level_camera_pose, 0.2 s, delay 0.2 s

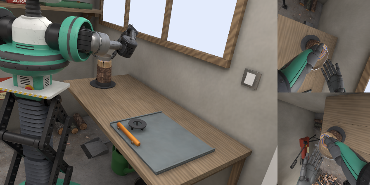R -193 318 1613, -98 16 9, 18 90 40, 30, tips 55 104 75, 26 143 97, 5 153 101, -18 145 97, -40 123 85. L -238 316 1623, 98 16 15, 20 -89 -40, 29, tips 55 -104 74, 27 -143 97, 5 -152 102, -17 -145 97, -40 -123 85. Base. Camera 643, 4 38 92, 99 -11 0
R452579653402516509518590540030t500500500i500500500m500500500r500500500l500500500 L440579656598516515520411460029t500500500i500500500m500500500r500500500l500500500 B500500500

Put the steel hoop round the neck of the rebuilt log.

R450579653401511507513590540014t501501500m499488511r502492507 L442578655598511514516410460029m500500501r500519516 B516515500
